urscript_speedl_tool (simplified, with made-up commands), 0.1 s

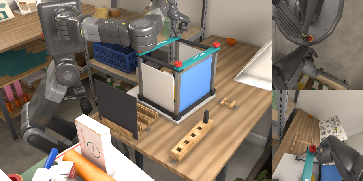R 184 561 1307, 1 100 -1, 87 0 49, 0, tips 20 42 121, 18 47 120, 6 45 63, -10 43 56, -22 42 51. L -419 1240 1623, -10 68 73, -30 -72 63, 27, tips 15 -17 124, 15 -76 126, 7 -44 74, -10 -40 66, -21 -39 59. Base. Camera 1629, -3 56 83, 100 5 0

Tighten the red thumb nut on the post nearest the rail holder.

right: speedl(in_tool([-0.053, -0.011, 0.014, 0.00, -0.05, 0.08]), a=5)
right: rq_move(255)
right: set_thumb([0.001, 0.009, -0.012])
right: set_index([0.006, -0.015, -0.001])
right: set_middle([0.000, 0.000, 0.000])
right: set_ring([0.000, 0.000, 0.000])
right: set_little([0.000, 0.000, 0.000])
left: speedl(in_tool([0.000, 0.000, 0.000, 0.00, 0.00, 0.00]), a=5)
left: rq_move(183)
left: set_thumb([0.000, 0.000, 0.000])
left: set_index([0.000, 0.000, 0.000])
left: set_middle([0.000, 0.000, 0.000])
left: set_ring([0.000, 0.000, 0.000])
left: set_little([0.000, 0.000, 0.000])
set_base([0.000, 0.000, 0.00])
